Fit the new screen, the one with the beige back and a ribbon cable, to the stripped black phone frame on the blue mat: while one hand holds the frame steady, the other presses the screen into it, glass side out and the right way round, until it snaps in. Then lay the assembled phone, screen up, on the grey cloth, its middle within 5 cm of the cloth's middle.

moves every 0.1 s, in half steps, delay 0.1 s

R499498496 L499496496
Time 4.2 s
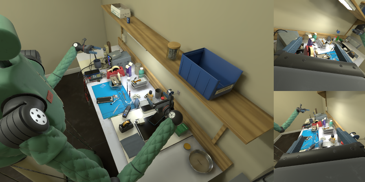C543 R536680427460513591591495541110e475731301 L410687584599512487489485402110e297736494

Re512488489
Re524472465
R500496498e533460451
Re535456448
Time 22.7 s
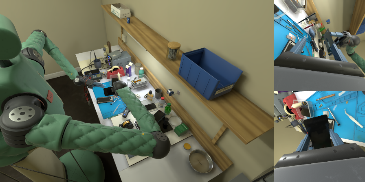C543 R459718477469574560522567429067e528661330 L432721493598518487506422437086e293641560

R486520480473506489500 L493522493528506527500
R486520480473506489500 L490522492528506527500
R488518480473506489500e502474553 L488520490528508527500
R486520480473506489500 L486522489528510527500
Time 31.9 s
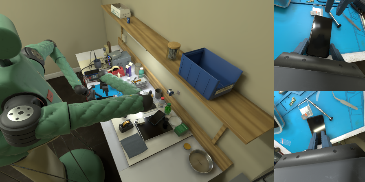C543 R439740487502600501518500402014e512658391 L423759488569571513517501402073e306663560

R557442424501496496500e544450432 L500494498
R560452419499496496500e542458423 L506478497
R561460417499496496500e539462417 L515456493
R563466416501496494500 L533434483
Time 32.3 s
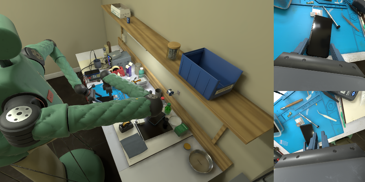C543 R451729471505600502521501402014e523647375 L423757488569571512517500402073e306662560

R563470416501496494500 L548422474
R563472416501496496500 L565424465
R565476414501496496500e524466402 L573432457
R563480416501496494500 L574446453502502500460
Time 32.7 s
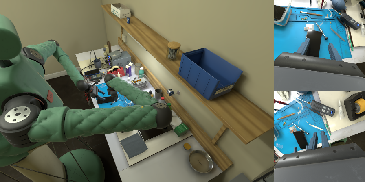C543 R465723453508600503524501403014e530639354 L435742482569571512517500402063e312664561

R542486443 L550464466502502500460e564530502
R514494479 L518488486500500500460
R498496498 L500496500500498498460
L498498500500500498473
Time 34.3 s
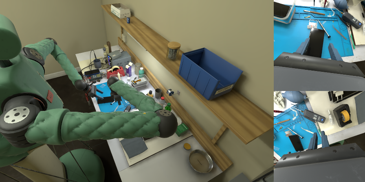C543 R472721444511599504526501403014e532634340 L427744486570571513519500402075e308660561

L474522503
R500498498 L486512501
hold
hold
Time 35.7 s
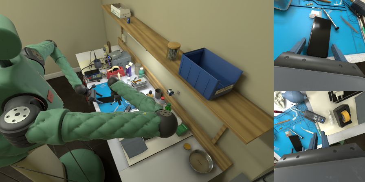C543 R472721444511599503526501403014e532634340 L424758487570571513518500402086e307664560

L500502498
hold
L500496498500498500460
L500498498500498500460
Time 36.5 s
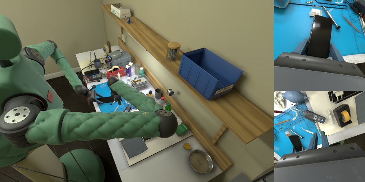C543 R472721444511599503526501403014e532634340 L425760487569571513519500402073e307665559

L499496496502500500490
hold
L500496498500500500500
hold
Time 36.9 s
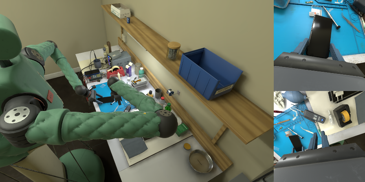C543 R472721444511599503526501403014e532634340 L425760487569571514519500402073e307665559

hold
R512496479 L506476497
R529496460502498498500 L515452493
R547494436501496496500e506486424 L535428481
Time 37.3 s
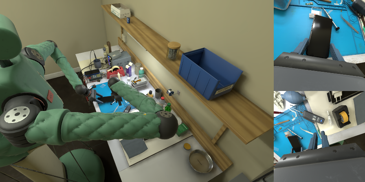C543 R474721442511599503526501403014e533634338 L425757487569571513519500402073e307665560

R560494419501496496500e503480402 L553416467
R565494414503496495500e497482393 L567420456
R565494414503496495500e493482391 L574430451500502498500e580536505
R565494414501496494500e489482390 L581440447
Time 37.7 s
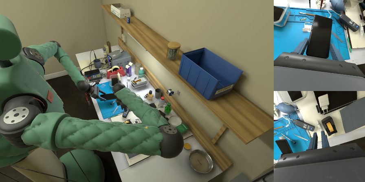C543 R486720425514599506529501404014e533630318 L437741480569571513519500402073e314667561

R563494416501496494500e484480395 L581446444502502498500
R565494414501496494500 L574454431
R565492414501496496500 L564456418500502500500
R564494412501496496500e466488390 L556462410500502500500
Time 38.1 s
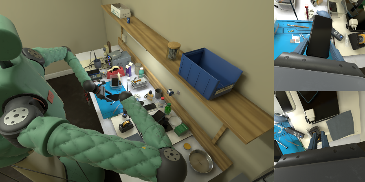C543 R500719408518598507532501405014e529626293 L453731467570571512517500402073e336679560

R564494412501494494500e463486393 L552466402
R563492416503494493500e459488402 L548472401502502498500
R565494414501496494500 L545476397
R563492414501496496500 L539480397500502498500
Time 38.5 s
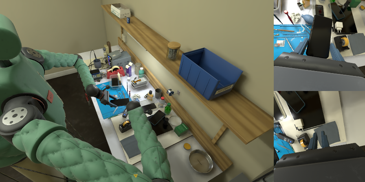C543 R514719389521597509536501407014e520624269 L465725447570571512516501401073e361693550

R563492414501496496500e450494410 L537484395500504498500
R563492416503496493500e447494417 L535490395
R564492418503496493500e449498424 L533494396500502500500
R564494418501496494500e448502431 L530500394
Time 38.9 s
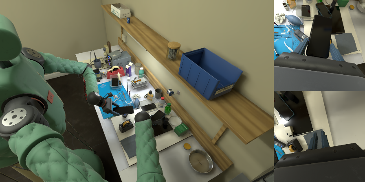C543 R528718371524596511539501408014e508622249 L473723424570571510514500401073e384706535

R564492418501496494500e449502435 L528506395500502498500
R564492418501496494500e450502440 L526514395500504498500
R563490416501496494500e448502443 L528518395
R562492419501496496500e452504452 L528526401
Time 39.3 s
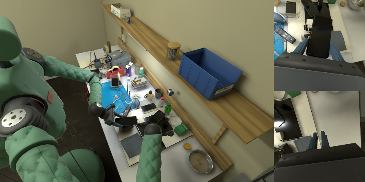C543 R542717353528595513542501409014e495622233 L480725402570571509513501401073e403716515

R560492421501496496500e456504460 L526538405
R550492433501496496500e466504470 L528556415498502498500
R536494452501498496500e478502482 L531570427
R518496476 L525580450500502500500
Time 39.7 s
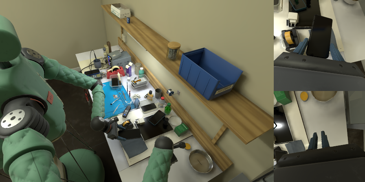C543 R554716338530594515544501410014e485623223 L486735382570571509512500401073e412723497

R503496495500500498500 L515578471500502500500
R496496503 L506566487
L500548498
L496522503
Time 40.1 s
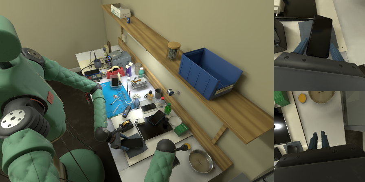C543 R555716336530594515544500410014e483623222 L490751376570571508511500401073e412727490

L496508503
R498496498
hold
hold
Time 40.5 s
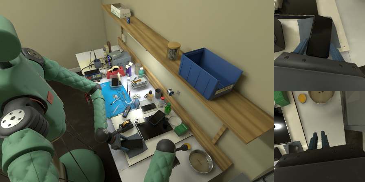C543 R555716336531594515544500410014e483623222 L489753376570571508511500401073e411727490

L498496500
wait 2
R496496503 L496496503
R495496505 L496498503
L496498503
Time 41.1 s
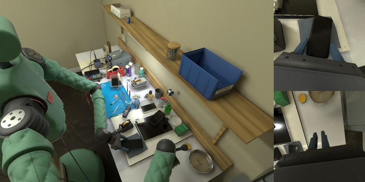C543 R555716336531594515544500410014e483623222 L489753376570571508511500401073e411727490

hold
hold
hold
L498500500
L498504500
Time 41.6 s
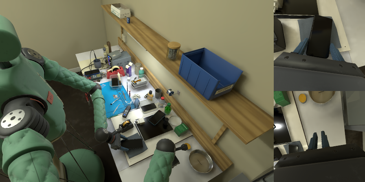C543 R555716336531594515544500410014e483623222 L489753377570571508511500401073e410727491

L498504500
L496504501
L496504501
L498502500
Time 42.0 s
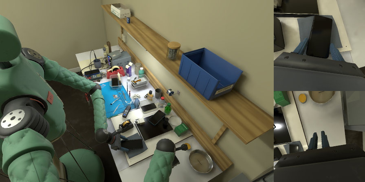C543 R555716336531594515544500410014e483623222 L489755377570571508511500401073e410728491

L498500500
L498502500
hold
L496500501
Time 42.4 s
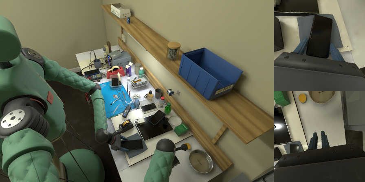C543 R555716336531594515544500410014e483623222 L489756377570571508511500401073e410728491

L496502501
L498504500
L498496500
hold
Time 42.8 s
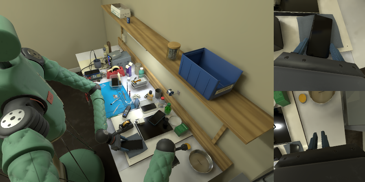C543 R555716336531594515544500410014e483623222 L489756377571570508511500401073e409728491

hold
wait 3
L498498500500500500517
hold
hold
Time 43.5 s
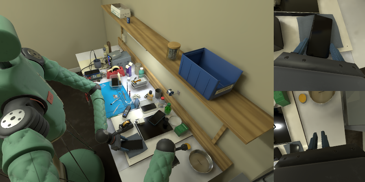C543 R555716336531594515544500410014e483623222 L489756377570571508511500401073e410728491

hold
hold
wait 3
L496492501
L496478501
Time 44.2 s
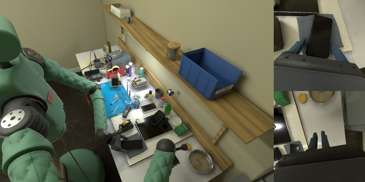C543 R555716336531594515544500410014e483623222 L489756376570571508511500401090e410728491

L494460501
L490442500
L482430500
L475424497
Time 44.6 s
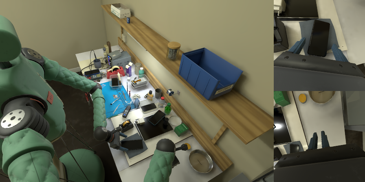C543 R555716336531594515544500410014e483623222 L488747376570571508511500401090e411727491

L471424497
L469426496
L467432496
L471444497
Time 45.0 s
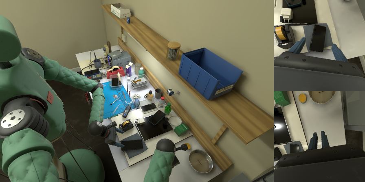C543 R555716336531594515544500410014e483623222 L482732376570571508511500401090e415725490

L479462498
L490480500
L494492501
hold
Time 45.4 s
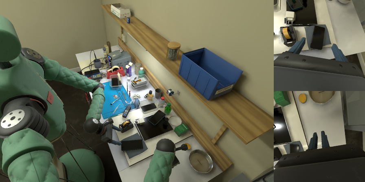C543 R555716336531594515544500410014e483623222 L479726375570571508511500401090e417724489

hold
hold
hold
hold
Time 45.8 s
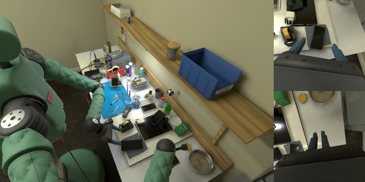C543 R555716336531594515544500410014e483623222 L479726375570571508511500401090e417724489

hold
hold
hold
hold
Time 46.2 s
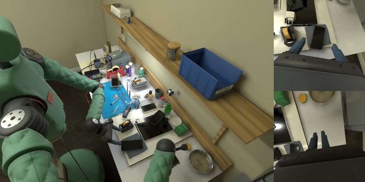C543 R555716336531594515544500410014e483623222 L479726375570571508511500401090e417724489

done
